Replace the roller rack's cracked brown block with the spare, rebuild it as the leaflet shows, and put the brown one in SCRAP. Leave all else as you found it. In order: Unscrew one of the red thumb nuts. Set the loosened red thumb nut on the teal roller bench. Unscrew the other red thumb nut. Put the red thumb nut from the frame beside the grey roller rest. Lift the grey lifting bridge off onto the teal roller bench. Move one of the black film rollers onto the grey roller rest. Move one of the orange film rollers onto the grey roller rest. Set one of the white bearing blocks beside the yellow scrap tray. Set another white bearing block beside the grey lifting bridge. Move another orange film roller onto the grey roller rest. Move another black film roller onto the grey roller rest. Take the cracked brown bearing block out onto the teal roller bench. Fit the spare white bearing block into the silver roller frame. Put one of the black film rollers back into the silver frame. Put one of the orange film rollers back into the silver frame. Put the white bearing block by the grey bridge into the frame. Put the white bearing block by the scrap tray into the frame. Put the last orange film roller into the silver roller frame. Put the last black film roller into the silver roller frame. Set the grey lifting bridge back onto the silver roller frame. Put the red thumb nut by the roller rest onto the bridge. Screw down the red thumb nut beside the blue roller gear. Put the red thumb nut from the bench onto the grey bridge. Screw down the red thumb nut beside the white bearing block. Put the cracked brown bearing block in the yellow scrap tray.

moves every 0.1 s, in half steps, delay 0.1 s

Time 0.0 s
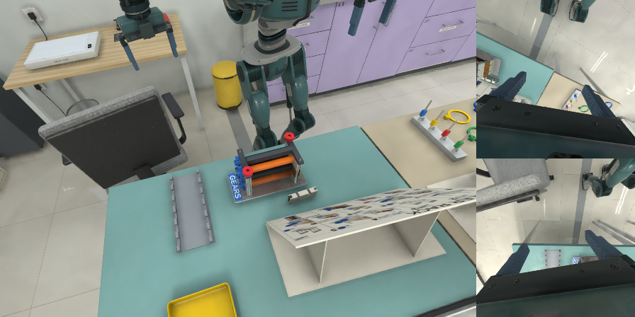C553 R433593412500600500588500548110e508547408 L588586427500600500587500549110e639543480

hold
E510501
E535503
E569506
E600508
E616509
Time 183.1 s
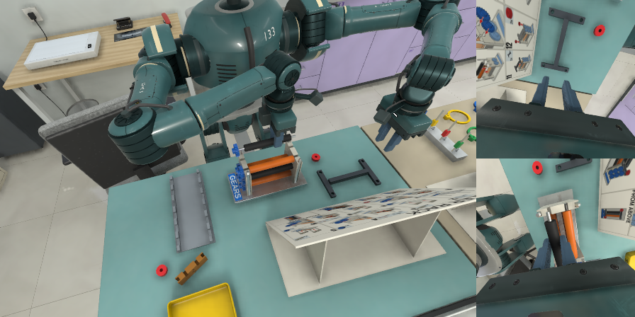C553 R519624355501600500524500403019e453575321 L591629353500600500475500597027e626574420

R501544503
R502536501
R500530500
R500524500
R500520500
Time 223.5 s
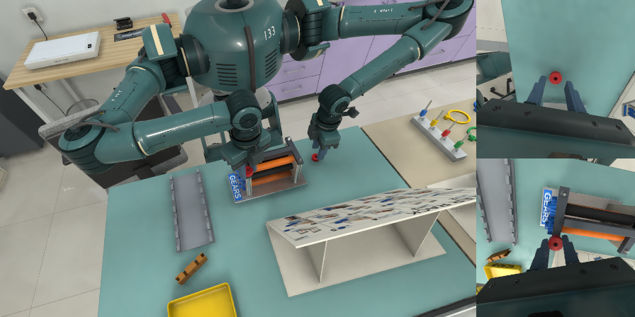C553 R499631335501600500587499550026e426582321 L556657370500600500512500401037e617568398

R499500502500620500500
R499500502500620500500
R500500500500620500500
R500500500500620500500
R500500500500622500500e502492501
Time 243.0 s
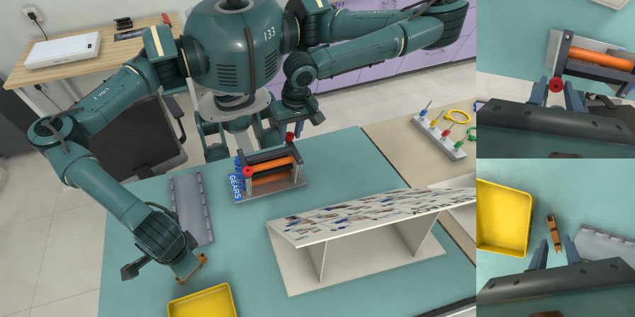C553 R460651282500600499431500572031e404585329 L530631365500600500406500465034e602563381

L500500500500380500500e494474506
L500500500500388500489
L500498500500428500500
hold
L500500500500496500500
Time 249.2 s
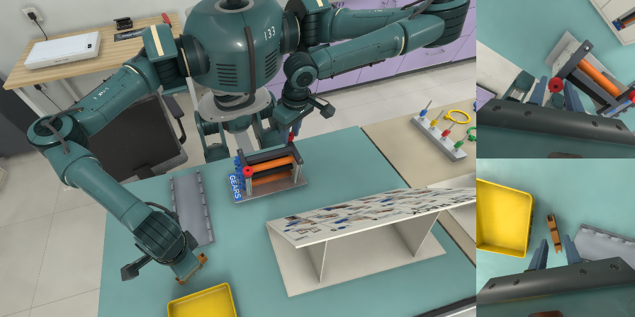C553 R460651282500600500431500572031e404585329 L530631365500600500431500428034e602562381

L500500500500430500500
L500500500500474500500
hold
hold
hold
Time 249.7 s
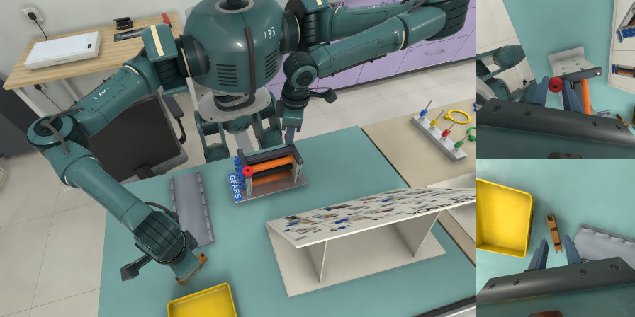C553 R460651282500600499431500572031e404585329 L530631365500600500478500402027e601559382

L500500500500550500500
L500500500500600500500
L500500500500618500500
L500500500500618500500e503516497
L500502500500620500500
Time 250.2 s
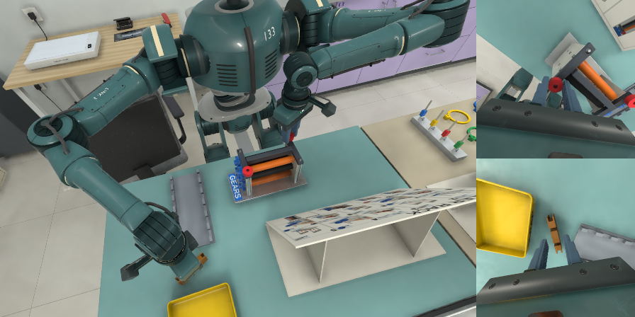C553 R460651282500600499431500572031e404585329 L530631365500600500421500438027e602563381

L500502500500622500500
L502502501500622500500
L502502501501620498500e501514496
L502502501501620498500
L502502501500620500500
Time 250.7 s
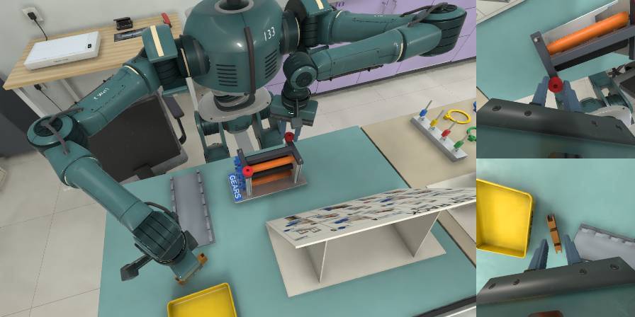C553 R460651282500600499431500572031e404585329 L530631365500600500410500544027e603567380

L502502501500620500500
L504502501500622500500e503514499
L504502501500622500500
L504502501501620498500
L504502499501620498500
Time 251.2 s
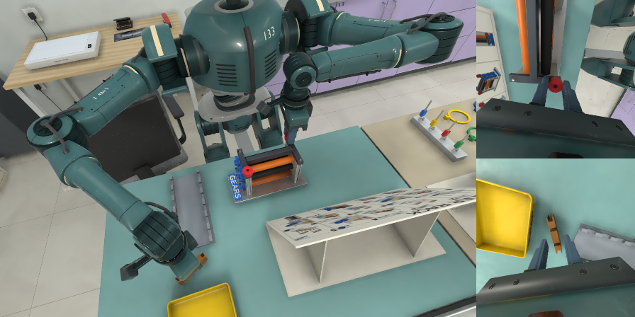C553 R460651282500600499431500572031e404585329 L529631365499600501500499600027e604572380

L504502499500622500500e500508500
L504502499500620500500
L503502499500620500500
L503502499498620499500
L503502499498622499500
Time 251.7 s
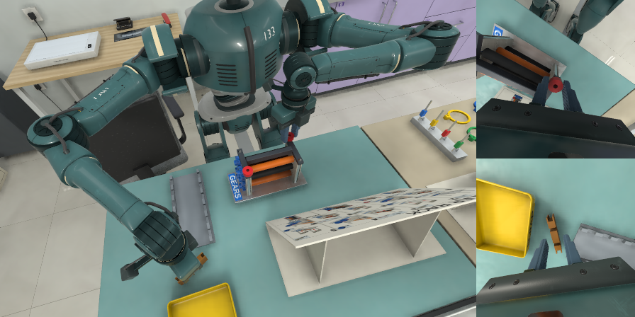C553 R460651282500600499431500572031e404585329 L530631365500600501590500544027e604575379

L503502499500622500500
L503502499500620500500e500508500
L503502499500620500500
L501502498500612500510
L501502498500572500507
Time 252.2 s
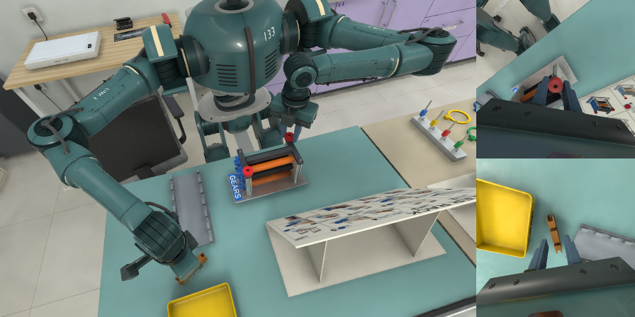C553 R460651282500600499431500572031e404585329 L530631365500600501579501439028e604579379

hold
L500500500498504499500
hold
hold
hold
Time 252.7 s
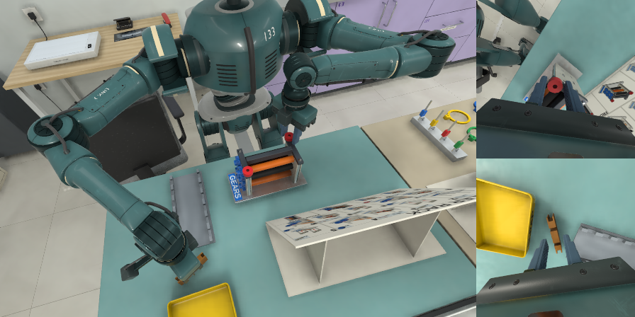C553 R460651282500600499431500572031e404585329 L530632365500600500565500424034e604580378

L500498500500450500500
L500498500500400500500e499484502
L500500500500382500500
L500500500500380500500
L500500500500380500500
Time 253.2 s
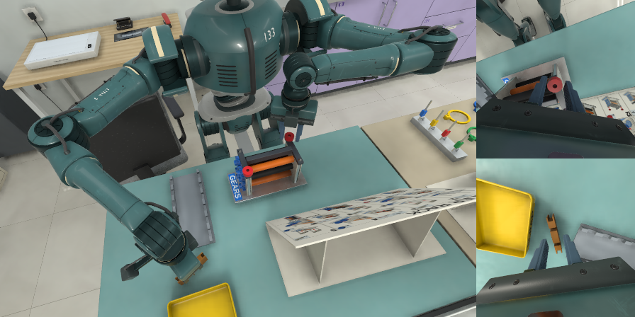C553 R460651282500600499431500572031e404585329 L530632365500600500598500482034e604578379

L500500500500380500500
L500500500499378502500e501482504
L500500500499378502500
L500500500500380500500
L500500500500380500500
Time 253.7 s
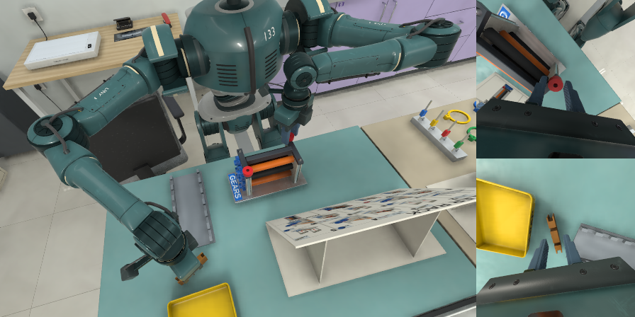C553 R460651282500600499431500572031e404585329 L530631365500600500559500581034e604574379

L500500500500380500500
L499500502500380500500e499484502
L500500500500378500500
L500500500500378500500
L500500500500380500500e499484504
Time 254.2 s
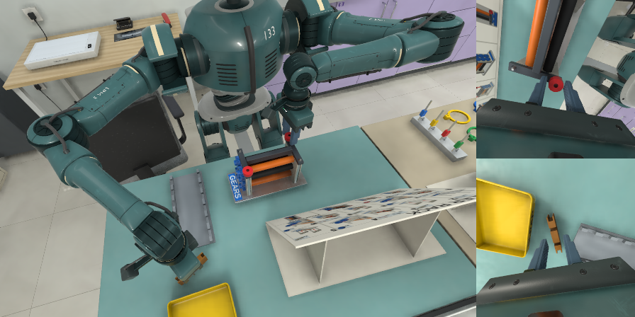C553 R460651282500600499431500572031e404585329 L530632365500600501453499589034e604571379

L500500500498380499500
L500500500498380499500
L500500500500380500500e497482503
L500500500500380500500
L498498499500378500500
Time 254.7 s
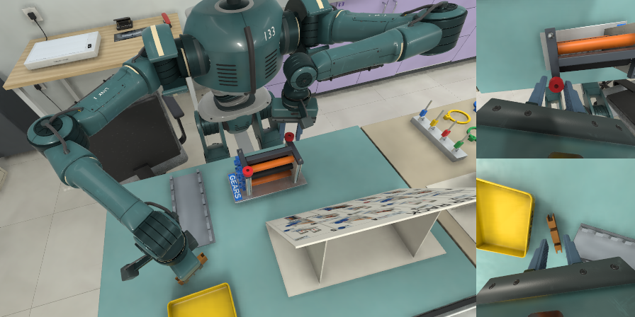C553 R460651282500600499431500572031e404585329 L530632365500600501400500498034e603567380

L500500500500378500500e496478505
L500500500500380500500
L500500500500380500500
L500500500500388500489
L500500500500430500500
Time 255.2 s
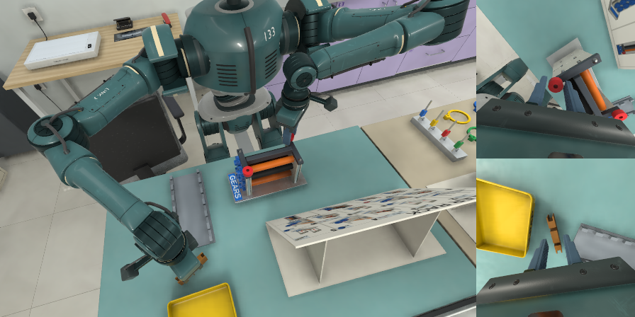C553 R460651282500600499431500572031e404585329 L530632365500600501458500409034e602562381

L500500500500474500500
hold
hold
hold
L500500500500550500500e502500501
L500500500500600500500
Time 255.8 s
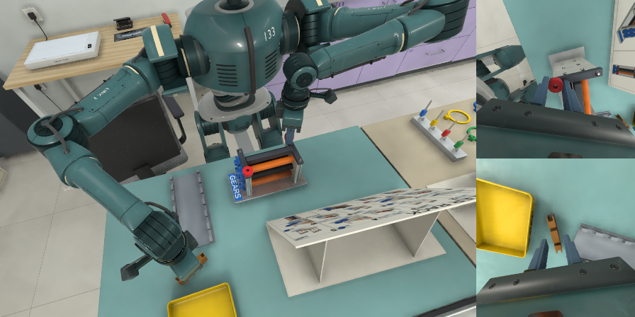C553 R460651282500600499431500572031e404585329 L530632365500600501478501402026e602560382

L500500500500618500500
L500500500500618500500
L500500500500620500500
L500500500500620500500
L502500501500620500500e504514499
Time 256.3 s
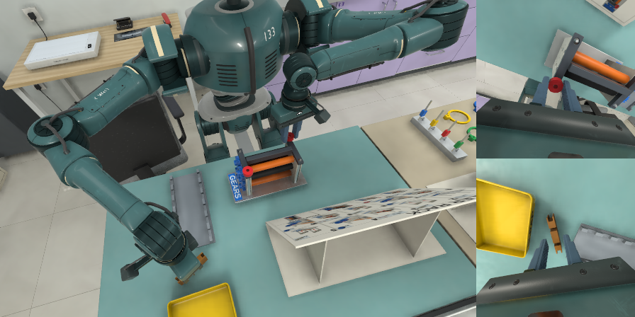C553 R460651282500600499431500572031e404585329 L530632365500600500405500467026e603565381

L502500501500622500500
L502500501500622500500
L502500501500614500500
L502500501500586500500
L504500501500558500500
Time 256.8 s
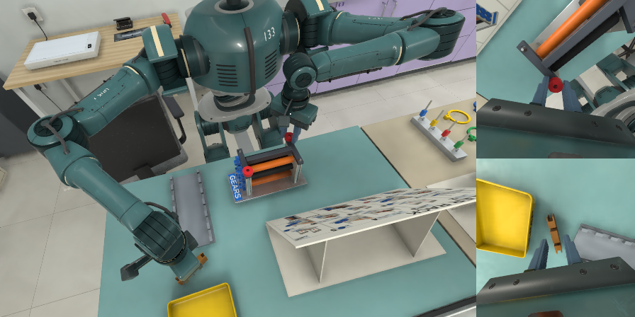C553 R460651282500600499431500572031e404585329 L530632365500600500428500569026e603570380

L504500501501544498500e500498500
L504500501501540498500
L504500501501540498500
L504500501500544500500
L504500501500572500500
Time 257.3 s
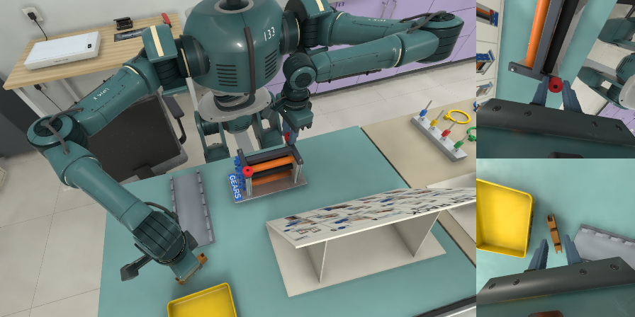C553 R460651282500600499431500572031e404585329 L529632365500600500466500594026e604571379

L504500499501602498500
L504500499501616498500e501508498
L504500499501616498500
L504500499501596498500
L503500499500574500500
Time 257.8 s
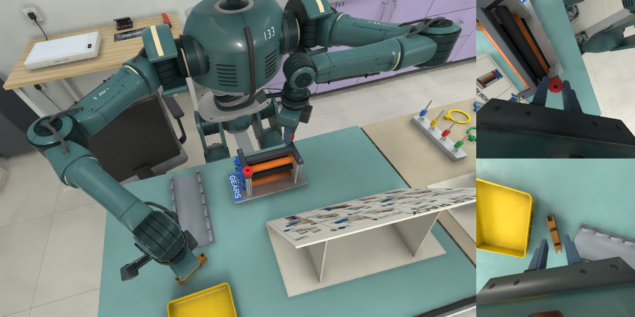C553 R460651282500600499431500572031e404585329 L529632365500600501551500586026e604574379

L503500499500562500500
L503500499500560500500
L503500499498560499500
L503500499498560499500e500500500
L503500499500560500500
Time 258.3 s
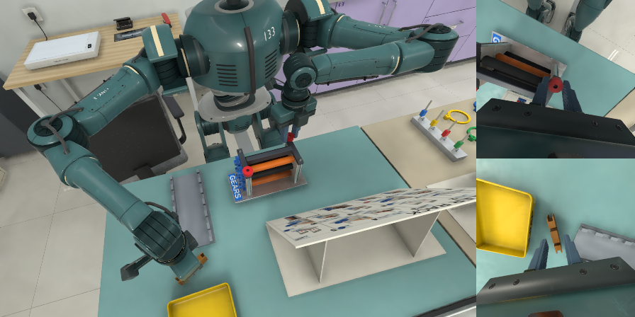C553 R460651282500600499431500572031e404585329 L530632365500600501592500540026e604577379

L503500499501560498500
L503500499501560498500
L503500499500560500500
L503500499500562500500
L503500499500558500500
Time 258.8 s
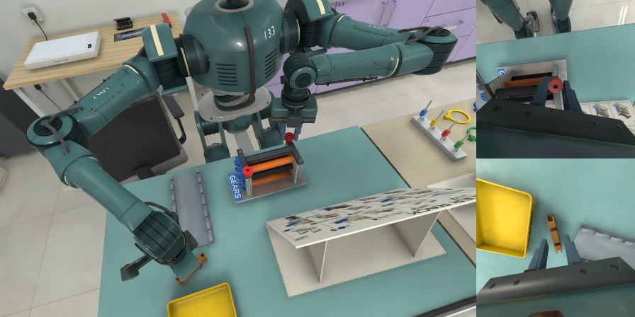C553 R460651282500600499431500572031e404585329 L530632365500600501599500486026e604578379

L501500498500544500500
L501500498500530500500
L500500500500498500500
hold
hold
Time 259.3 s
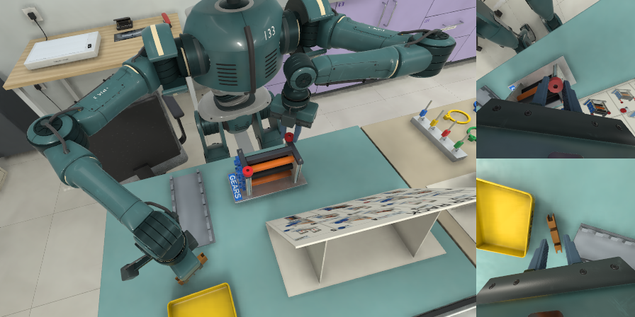C553 R460651282500600499431500572031e404585329 L530632365500600501590501457027e604580378

hold
hold
L500500500500510500500
L500500500500522500500
L500500500500528500500
L500500500500528500500
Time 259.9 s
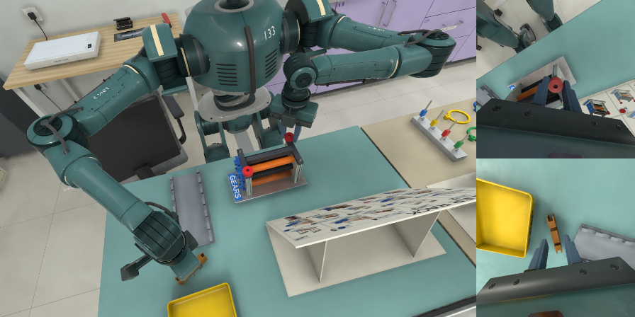C553 R460651282500600499431500572031e404585329 L530632365500600501588501453026e604580378

L500500500500526500500
L500500500500524500510
L500500500500516500500
hold
hold
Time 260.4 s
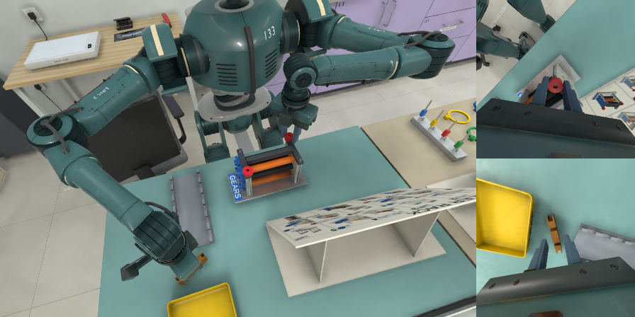C553 R460651282500600499431500572031e404585329 L530632365500600501577501436027e604580378

hold
hold
hold
hold
R502522501
R503544499
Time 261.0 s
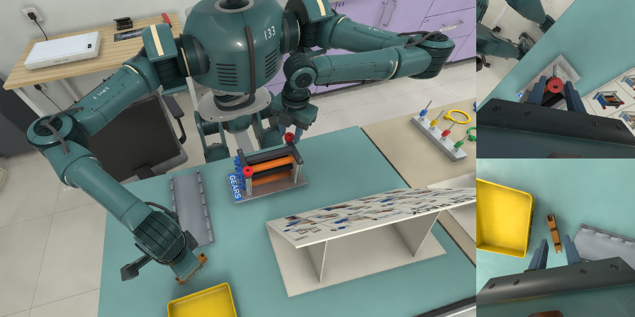C553 R460651282500600499431500572031e404585329 L530632365500600501576501435037e604580378

R501548498
R500538500500500500479
R500522500
R500508500
hold
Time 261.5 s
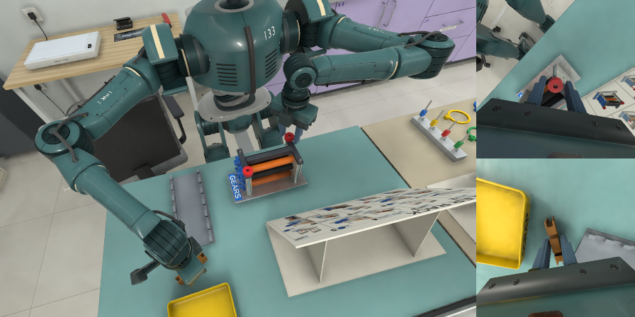C553 R460661282500600500431500572016e405589329 L530632365500600501576501435037e604580378

hold
hold
R501478498 L502472501
R503456492 L508446503500498500533
R514444465 L542448513500486500500
R528448438 L581470522500472500500
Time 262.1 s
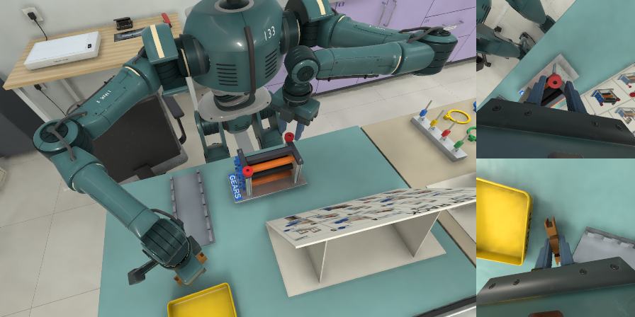C553 R461656281500600499431500572014e405587329 L530626365500600501577501436042e604577379

R538464422 L611496528500462500500e582504611
R534484425 L622516534500460500500e579516633
R525496439 L624524534500458500500e569522649
R519498458 L624524534501458498500
R509500480 L617524534501460498500
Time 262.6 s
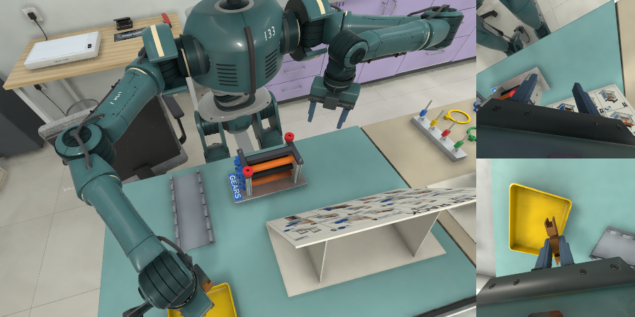C553 R468648263500600500431500572014e422586322 L558625372499600500593501464070e624579409

R502500494 L606522530501464498500
R498500499500500500500 L583516523501472498500
L561512515501480498500
L533506507
L512502502500496500500
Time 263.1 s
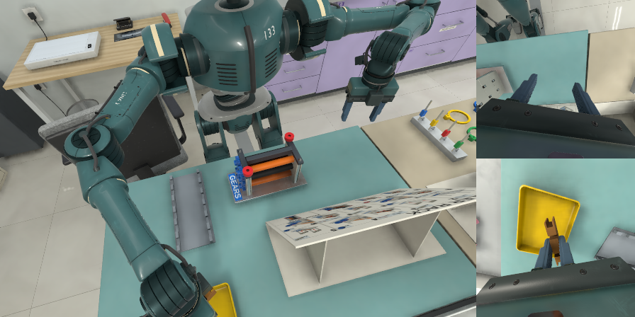C553 R469648261500600500431500572014e426586321 L583630379500600500600500493070e628584439

hold
hold
hold
hold
hold
R497514490500504500500
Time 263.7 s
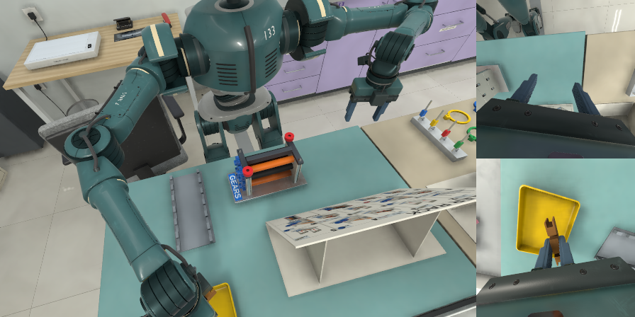C553 R469648261500600500431500572014e426586321 L585630380500600500600500495070e628584441

R493530483499506502500
R496540488
R499540496
R500532500
R500520500
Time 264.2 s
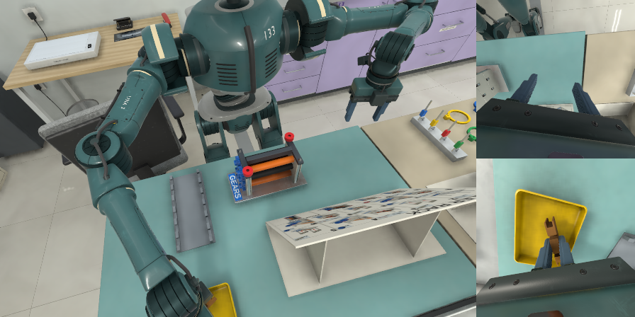C553 R468657259499600500433500574014e429589320 L585630380500600500600500495070e628584441

R500514500
R501510498500500500516
hold
hold
hold
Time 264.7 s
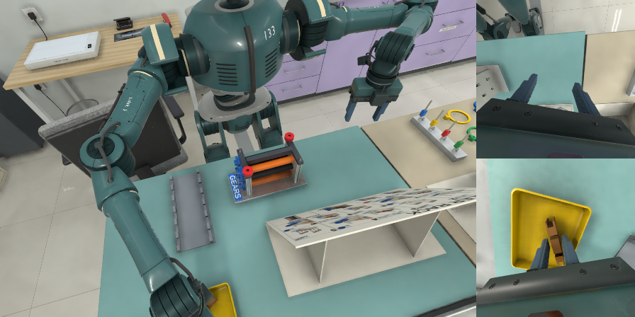C553 R468660258499600500433500574029e430591320 L585630380500600500600500495070e628584441

hold
hold
R500476500
R498450499498500499540
R494424498
R486412497
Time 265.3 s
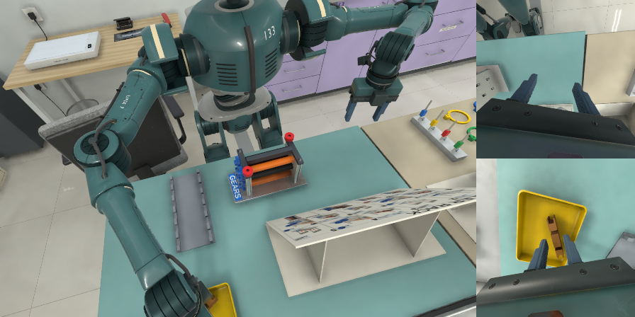C553 R468652258499600499433500574036e428589321 L585630380500600500600500495070e628584441

R479410495
R473420493502500501500
R475438493
R482458496
R491480497
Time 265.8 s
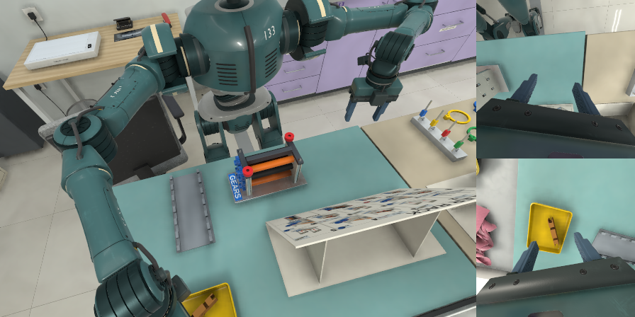C553 R463632257500600499433500574070e425579321 L585630380500600500600500495070e628584441

R498494499
hold
hold
hold
hold
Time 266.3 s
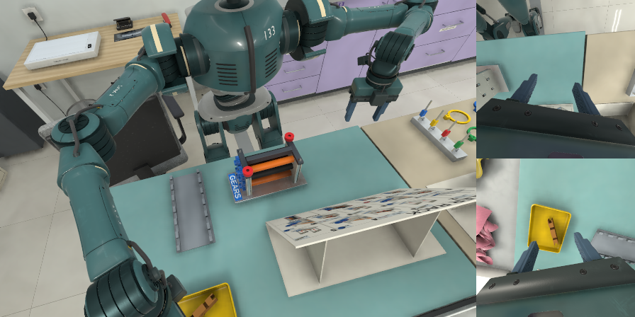C553 R462630257499600499433500574070e425578321 L585630380500600500600500495070e628584441

hold
hold
hold
hold
hold
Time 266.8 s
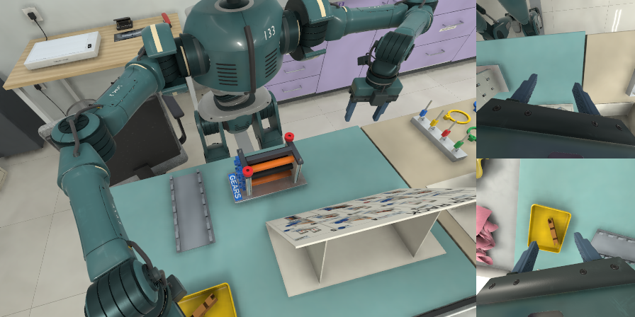C553 R462630257499600499433500574070e425578321 L585630380500600500600500495070e628584441

done
